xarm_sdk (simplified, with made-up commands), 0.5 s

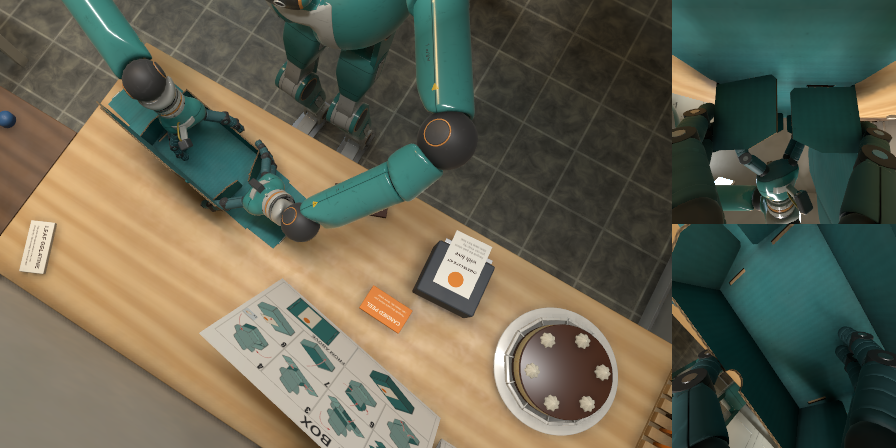R 450 0 36, -7 27 -96, 78 -58 -22, 118, tips 0 -68 145, 12 67 147, -12 67 147. L 482 94 44, -11 -84 -54, 99 -14 3, 126, tips 0 88 138, 12 -79 143, -12 -79 143. Base. Camera 636 466 1105, -17 -13 -98, -57 82 -1
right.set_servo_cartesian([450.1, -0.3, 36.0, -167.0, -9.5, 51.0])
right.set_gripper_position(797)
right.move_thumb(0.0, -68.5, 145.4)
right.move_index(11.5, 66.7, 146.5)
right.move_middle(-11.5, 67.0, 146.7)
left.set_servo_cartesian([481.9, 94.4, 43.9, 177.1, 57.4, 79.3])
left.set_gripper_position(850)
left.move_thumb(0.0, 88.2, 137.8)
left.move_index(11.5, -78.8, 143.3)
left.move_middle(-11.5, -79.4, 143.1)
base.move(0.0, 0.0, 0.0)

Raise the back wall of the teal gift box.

right.set_servo_cartesian([449.8, -2.0, 26.7, -165.4, -9.2, 50.6])
right.set_gripper_position(696)
right.move_thumb(0.0, -60.1, 148.4)
right.move_index(11.5, 67.3, 147.2)
right.move_middle(-11.5, 53.3, 150.2)
left.set_servo_cartesian([483.3, 94.2, 42.8, 176.9, 57.3, 78.8])
left.move_thumb(0.0, 80.5, 141.6)
left.move_index(11.5, -76.8, 144.3)
left.move_middle(-11.5, -73.5, 145.3)
